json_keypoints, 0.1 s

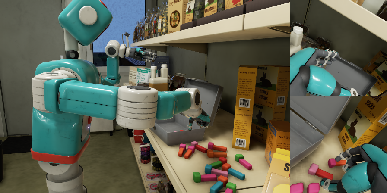R 441 30 92, -11 41 -90, 90 42 8, 22, tips 10 9 82, 10 53 83, 4 29 49, -7 27 43, -15 25 39. L 291 277 324, 80 -57 -19, -56 -82 10, 63, tips 10 8 81, 14 -69 82, 3 -70 83, -8 -70 80, -19 -69 68. Camera 282 -655 340, -1 98 -21, 100 1 0
{"right": {"points": [454.3, -19.7, 200.9, 422.0, 20.8, 90.6, 459.7, 38.4, 94.0], "thumb": [10.0, 9.1, 82.1], "index": [9.8, 52.9, 83.0], "middle": [4.0, 28.5, 48.9], "ring": [-6.7, 26.7, 43.4], "little": [-14.6, 25.5, 39.3]}, "left": {"points": [195.0, 344.9, 346.9, 267.9, 242.5, 328.6, 314.5, 311.2, 320.0], "thumb": [9.9, 7.6, 81.3], "index": [13.9, -69.4, 82.1], "middle": [2.6, -69.7, 82.7], "ring": [-8.3, -70.2, 80.2], "little": [-18.6, -68.6, 67.6]}}

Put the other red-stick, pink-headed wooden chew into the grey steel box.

{"right": {"points": [457.1, -15.4, 187.7, 425.4, 23.0, 76.6, 462.1, 41.8, 80.3], "thumb": [10.2, 9.4, 82.1], "index": [9.8, 53.0, 83.0], "middle": [4.0, 28.6, 48.2], "ring": [-6.7, 26.7, 43.5], "little": [-14.5, 25.5, 39.3]}, "left": {"points": [195.0, 345.1, 346.7, 267.9, 242.8, 328.3, 314.5, 311.5, 319.9]}}
